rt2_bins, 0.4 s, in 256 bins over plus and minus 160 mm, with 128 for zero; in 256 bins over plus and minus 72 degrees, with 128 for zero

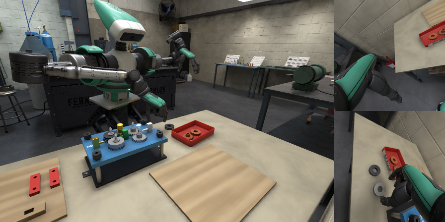R 420 -148 71, 0 -1 -100, 84 55 -1, 37, tips 15 11 125, 15 82 126, 6 44 74, -10 40 66, -22 39 60. L 379 228 252, 1 0 -100, -100 0 -1, 96, tips 15 12 123, 21 -106 124, 4 -106 125, -13 -107 122, -28 -104 102. Base. Camera 822 -707 383, -49 79 -36, 84 54 3

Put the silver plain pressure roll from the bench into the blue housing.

0 128 131 108 128 128 127 157 128 128 128 128 128 128 128 128 128 128 128 128 128 128 128 128 128 128 128 128 128 0 128 128 128 128 128 128 128 128 128 128 128 128 128 128 128 128 128 128
